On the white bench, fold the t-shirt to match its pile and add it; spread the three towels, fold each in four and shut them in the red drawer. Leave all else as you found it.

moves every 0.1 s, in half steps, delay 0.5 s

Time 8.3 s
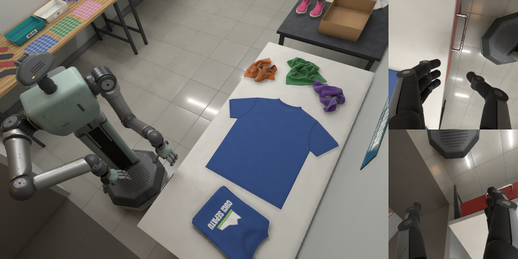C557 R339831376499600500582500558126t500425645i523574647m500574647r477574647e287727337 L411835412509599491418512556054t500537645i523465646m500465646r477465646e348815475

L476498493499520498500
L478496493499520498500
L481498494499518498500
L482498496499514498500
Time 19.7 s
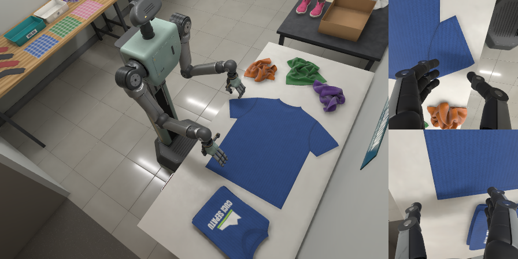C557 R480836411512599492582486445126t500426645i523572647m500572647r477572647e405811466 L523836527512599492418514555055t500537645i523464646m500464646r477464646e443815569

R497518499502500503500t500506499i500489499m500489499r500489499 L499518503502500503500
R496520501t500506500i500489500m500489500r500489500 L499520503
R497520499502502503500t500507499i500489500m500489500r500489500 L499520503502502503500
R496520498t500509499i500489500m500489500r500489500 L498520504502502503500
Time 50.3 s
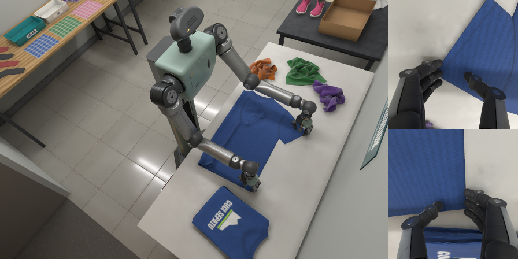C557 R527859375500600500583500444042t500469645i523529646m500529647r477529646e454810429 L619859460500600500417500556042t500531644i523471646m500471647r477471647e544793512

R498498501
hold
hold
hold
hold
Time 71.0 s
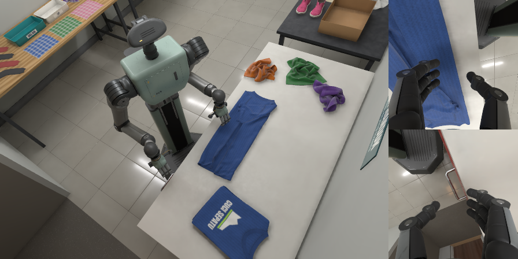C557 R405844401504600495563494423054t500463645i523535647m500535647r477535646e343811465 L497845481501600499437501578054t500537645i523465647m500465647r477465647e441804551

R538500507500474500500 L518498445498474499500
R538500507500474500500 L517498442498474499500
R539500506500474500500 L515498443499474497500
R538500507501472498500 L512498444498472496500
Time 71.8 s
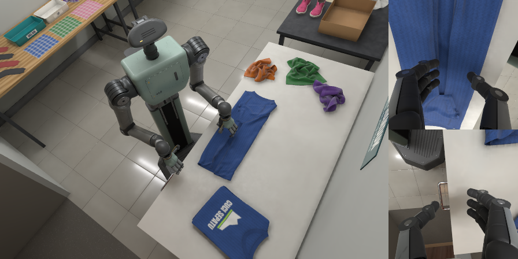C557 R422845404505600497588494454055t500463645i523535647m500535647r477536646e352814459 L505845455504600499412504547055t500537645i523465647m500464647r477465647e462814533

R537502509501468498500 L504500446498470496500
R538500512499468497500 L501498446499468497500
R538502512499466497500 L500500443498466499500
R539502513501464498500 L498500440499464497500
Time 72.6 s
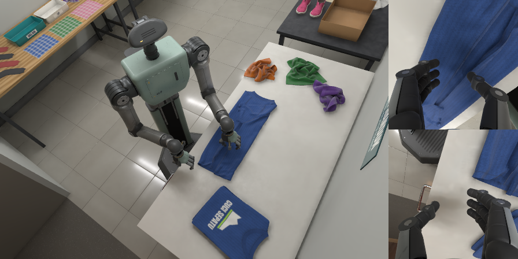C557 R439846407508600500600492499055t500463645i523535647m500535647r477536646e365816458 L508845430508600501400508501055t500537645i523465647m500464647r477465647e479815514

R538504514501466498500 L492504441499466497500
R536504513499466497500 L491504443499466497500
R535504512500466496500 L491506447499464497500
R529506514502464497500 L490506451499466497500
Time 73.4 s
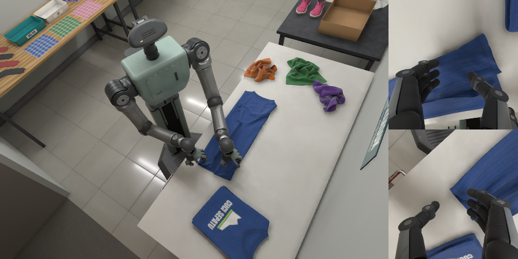C557 R456848412510599506587489548055t500463645i523535647m500535647r477536646e380815460 L506847404509599507413511452055t500537645i523465647m500464647r477465647e488808488

R509508508501474498500 L492508483499472497500
R506510506501480498500e507500500 L493512489499480497500
R501516506501486498500e499500494 L493516493500488500500
R500520504500492500500 L493520493500492500500
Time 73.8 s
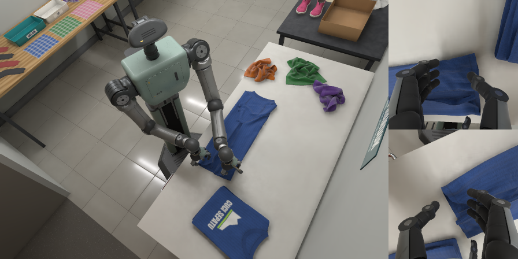C557 R461850415509599509570487570055t500463645i523536647m500535647r477536646e384814460 L504850395509599510430513430055t500537645i523465647m500464647r477465647e487804479

R500524504500496500500 L494522494498494499500
R501526503498496499500 L495524497498496499500
R501526503498494499500 L498526499500496500500
R500520504 L498520499500496500500
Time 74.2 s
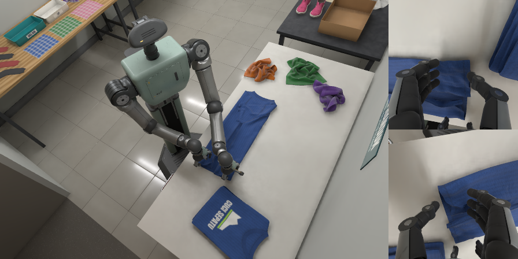C557 R463853416508599511560486579055t500463645i523536647m500535647r477536646e386814460 L502853392508599512440514421055t500537645i523465647m500464647r477465647e486802474

R501508503500498500500 L497508501
R499502502
hold
hold
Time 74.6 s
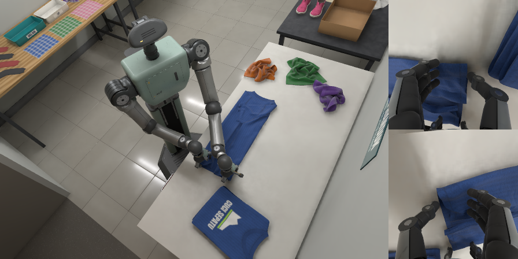C557 R463858416508599511557486581055t500463645i523536647m500535647r477536646e385814461 L502858391508599512443514419055t500537645i523465647m500464647r477465647e484801473

hold
hold
hold
hold
hold
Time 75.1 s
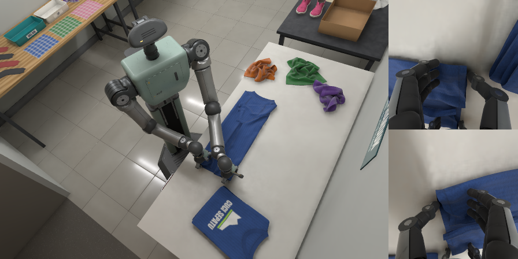C557 R463860416508599511557486581055t500463645i523536647m500535647r477536646e385814461 L501860391508599512443514419055t500537645i523465647m500464647r477465647e484801473

R499500502 L499500502
R499502502 L501502503
R499504502 L501504503
R499504502
R501504503
R501506503 L501504503
hold
R499504502
R499502502 Lt500501501
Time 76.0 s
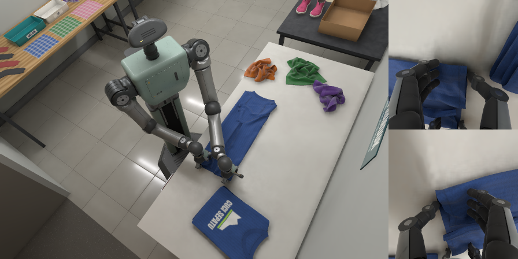C557 R463860416508599511557486581055t500463645i523536647m500535647r477536646e385814461 L501860391508599511443514419055t500537645i523465647m500464647r477465647e484801473

hold
Lt500502501
hold
hold
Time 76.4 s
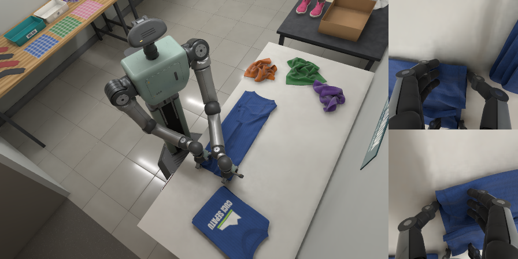C557 R463860416508599511557487581055t500463645i523536647m500535647r477536646e385814460 L501860391508599511443513419055t500537645i523465647m500464647r477465647e484801473

R501502503t500503500i500497500m500497500r500497500 L500506504t500497500i500503500m500503500r500503500
R502504504t500505500i500495500m500495500r500495500 L503506507t500495500i500505500m500505500r500505500
R505504508m500495500 L504506509m500505500
R504504509t500505500i500495500m500495500r500495500 L505506510t500495500i500505500m500505500r500505500
R504504509t500505500i500495500m500495500r500495500 L504504512t500495500i500505500m500505500r500505500
R504504509t500505500i500495500m500495500r500495500 L504506512t500495500i500505500m500506500r500505500
R505504510t500505500i500495500m500495500r500495500 L504506509t500495500i500505500m500506500r500505500
R504504509t500505500i500495500m500495500r500495500 L504506509t500495500i500505500m500506500r500505500
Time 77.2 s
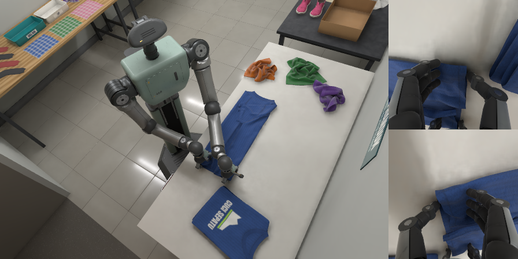C557 R463860417508599511557487581048t500465645i523532647m500531647r477532646e385814460 L502860391508599511443513419048t500534645i523469647m500468647r477469647e484801474

R504504509t500505500i500495500m500495500r500495500 L504504512t500495500i500505500m500506500r500505500
R504504509t500505500i500495500m500495500r500495500 L504504512t500495500i500505500m500506500r500505500
R503504511t500505500i500495500m500495500r500495500 L505506510t500495500i500505500m500506500r500505500
R504504509t500505500i500495500m500495500r500495500 L504504509t500495500i500505500m500506500r500505500
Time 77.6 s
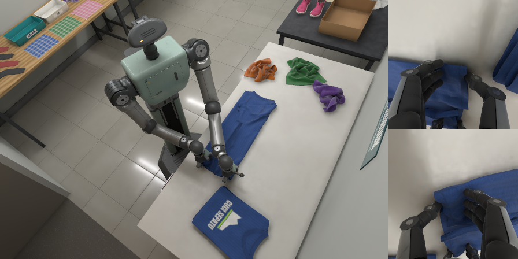C557 R464861418508599510557487581039t500469645i523526647m500526647r477526646e385814460 L503860392508599511443513419038t500531645i523474647m500475647r477474647e484802475

R504504509t500505500i500495500m500495500r500495500 L505504510t500495500i500505500m500506500r500505500
R504504509i500495500m500495500r500495500 L504504509t500495500i500505500m500506500r500505500
R504504509t500504500i500495500m500494500r500495500 L504504509t500495500i500505500m500506500r500505500
R504504509t500504500i500495500m500494500r500495500 L504504509i500505500m500506499r500505500
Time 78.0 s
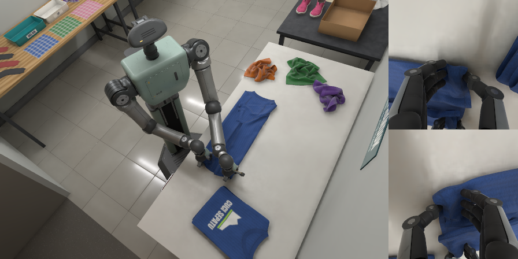C557 R465861419508599511557487581030t500473645i523522647m500521647r477521646e385814461 L503860394508599511443513419029t500527645i523479647m500480647r477479647e485802476

R502504508t500504500i500495500m500494500r500495500 L504504509t500496500i500505500m500506499r500505500
Rt500504501i500494500m500494500r500495501 Lt500495500i500505500m500506499r500505500
Rt500504500i500494499m500494499r500495500 Li500505500m500505500r500505500
Rt500504501i500494500m500494500r500495500 L500506504t500495500i500506500m500505500r500505500
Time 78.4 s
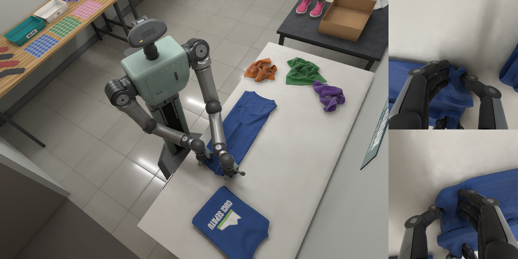C557 R466861420508599511557487581019t500477644i523516647m500514647r477515646e385814461 L504860395508599511443514419017t500522645i523485647m500487647r477485647e485803477

Rt500505500i500494500m500494500r500494500 Lt500495500i500506500m500506500r500506500
R499504502t500505500i500495500m500494500r500495500 Lt500495500i500506500m500506500r500506500
R499506502t500506499i500494499m500493499r500494499 L499504502t500494499i500506499m500501499r500507499
Rt500507499i500493499m500497499r500494499 Lt500499499r500507499
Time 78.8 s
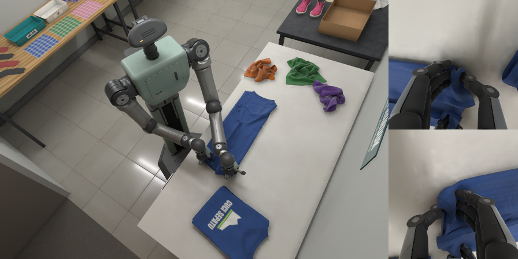C557 R466861421508599511557486581011t500481645i523511647m500510647r477510647e385814461 L505860396508599511443514419010t500519645i523490647m500491647r477489647e486803477

Rt500502499i500496499r500497499 Lt500494498m500506498r500504498
Rt500511496i500495498m500492497r500495498 Lt500485494i500506497m500512496r500508496
Rt500520491i500491495m500487494r500491495 Lt500477489i500509495m500516494r500512494
Rt500527486i500487493m500483492r500487493 Lt500476488i500510495m500516493r500512494
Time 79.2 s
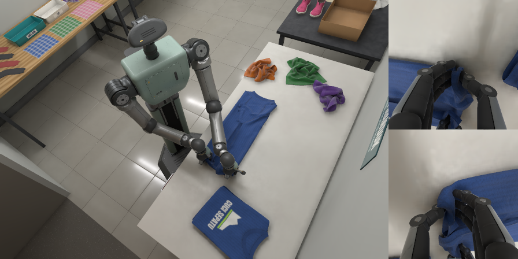C557 R467861421508599511557486581005t500483646i523506647m500506648r477505647e385814461 L505860396508599512443514419007t500517646i523498647m500492648r477494647e486803477

Rr500488494
Rt500524487
Lm500518492
hold
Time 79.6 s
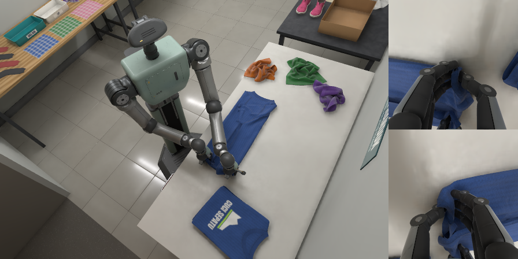C557 R467861421508599511557486581004t500485645i523502646m500506647r477502646e386814461 L505860396508599512443514419003t500513644i523503644m500492648r477499645e486803477

R496500502 L498498503
R498490503 L498490503499500502500
R498480503499500502500i500493497 L500480504t500480489
R500472504r500494497 L501472506497500501500
R501468506499500502500 L503468507
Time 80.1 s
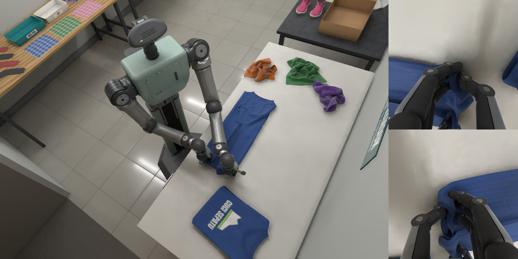C557 R467861421508599511557486581003t500486645i523499644m500507647r477498644e386814461 L505860396508599512443514419002t500512644i523508642m500492648r477500645e486803477

R504466509499500502500 L504466509
R507464511496500502500 L505466510497500501500
R508466514 L506468513496500502500
R507468519496500502500 L508470517498498503500
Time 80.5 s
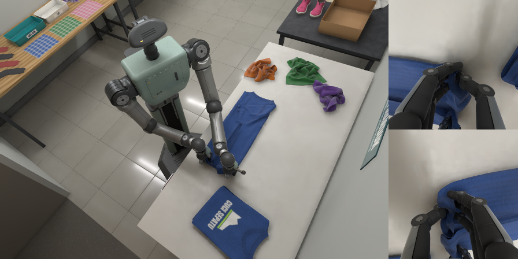C557 R467857421508599511557487581002t500487644i523497644m500507648r477497644e386814461 L505857396507599511443513419001t500510643i523509641m500491648r477501644e487804478

R509470522 L512470519498498503500
R511472524498500503500 L512472522496500502500
R511476524498500503500 L513478525
R509480522 L513482525499500502500
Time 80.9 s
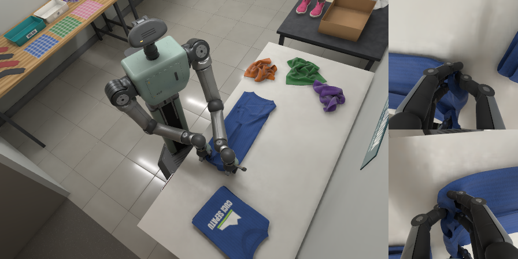C557 R468851423506599509557489582002t500487644i523497644m500507648r477497644e387814458 L506850398507599509443511419001t500510643i523509641m500491648r477501644e489804481

R509484520497500501500 L512484519499500502500
R505490515 L506490513
hold
hold
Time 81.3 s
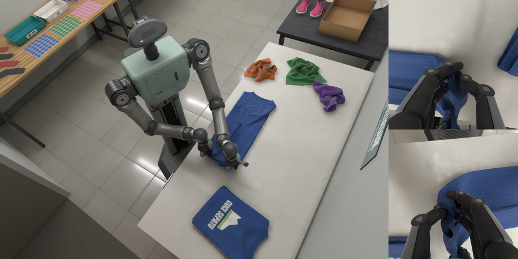C557 R470844428504600507557492582002t500487644i523497644m500507648r477496643e388814456 L509844403505600507443508418001t500510643i523509641m500491648r477501644e491806485

hold
hold
R499498502
L497498501
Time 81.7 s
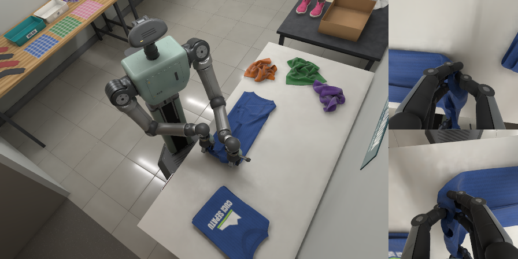C557 R472842431504600506557493582002t500487644i523497644m500507648r477496643e389813455 L511842406504600506443507418001t500510643i523509641m500491648r477501644e492806487

R496498502
hold
hold
hold
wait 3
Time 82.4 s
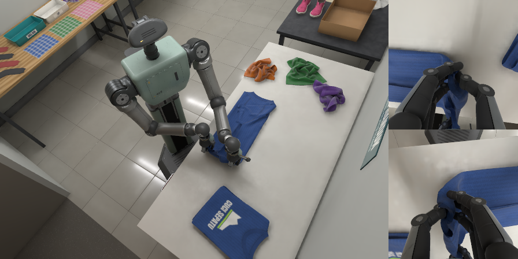C557 R472842431504600506557493582002t500487644i523497644m500507648r477496643e389813456 L511842405504600506443508418001t500510643i523509641m500491648r477501644e492806487

hold
Re500500488
Re498500480
Re498500477
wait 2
R499498502
hold
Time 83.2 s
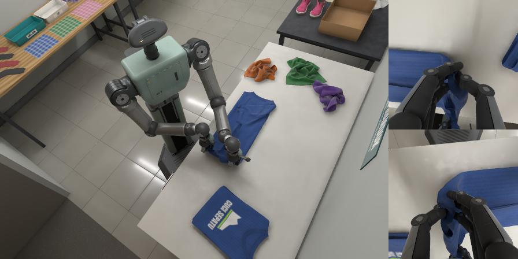C557 R472842431504600506557493582002t500487644i523497644m500507648r477496643e389814454 L511842405504600506443508418001t500510643i523509641m500491648r477501644e492806487

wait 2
B498504500
B495511500
L501498503497500501500 B491520500
L503498507 B487529500
B484536500
